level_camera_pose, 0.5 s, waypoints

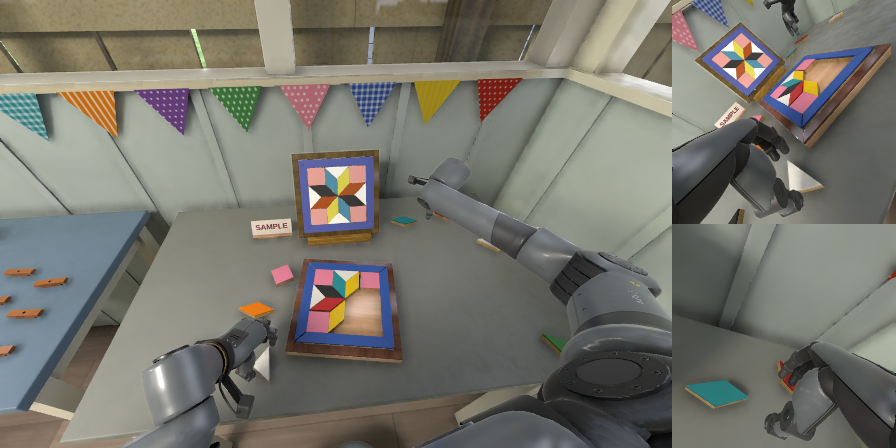R 313 546 640, 0 100 0, 43 1 90, 51, tips 17 13 124, 27 81 125, 6 81 125, -13 40 67. L -162 578 196, 0 100 0, -31 0 -95, 54, tips 17 -12 123, 27 -82 125, 6 -82 124, -13 -40 66. Base. Camera 624, 0 69 72, 100 0 0
R578636410500600500543501590051t500500500i500500500m500500500r500500500 L459645299500600500469500405054t500500500i500500500m500500500r500500500 B500500500

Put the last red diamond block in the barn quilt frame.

R592643426500600500557500582052r500501500 L460645299500600500469500405054i500499500
